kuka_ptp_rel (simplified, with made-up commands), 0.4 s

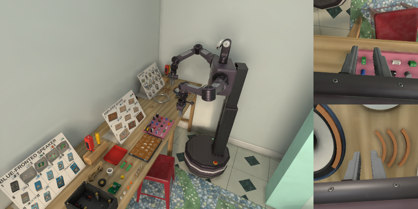R joints 106 56 -121 98 -66 10 -120, 495 -288 915, 3 11 -99, 95 -31 0, 17. L joints 119 67 -130 128 -73 1 -51, 362 279 930, 0 0 -100, 30 95 0, 26. Torso joints 745. Base. Camera 376 1658 1964, 12 -82 -57, -99 -16 3

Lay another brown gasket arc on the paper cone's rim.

R: PTP_REL {A1 -6.02, A2 -8.94, A3 -2.94, A4 -15.61, A5 1.74, A6 0.87, A7 -6.49}
L: PTP_REL {A1 0.14, A2 0.28, A3 -0.02, A4 0.35, A5 -0.12, A6 -0.15, A7 0.09}
